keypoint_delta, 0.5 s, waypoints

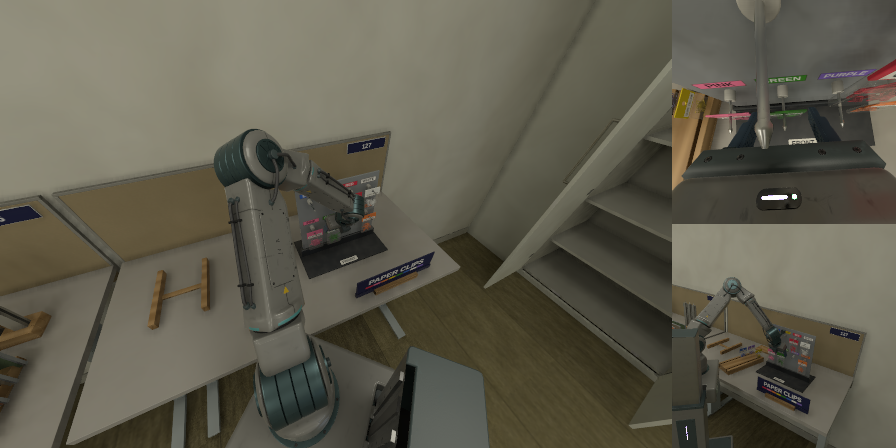R -3 611 644, -24 83 51, 91 1 42, 69. Base. Head -69 43. Camera 788, 0 68 73, 100 0 0

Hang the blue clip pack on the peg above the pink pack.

R496463460481497469461500502 B500500500 E501500
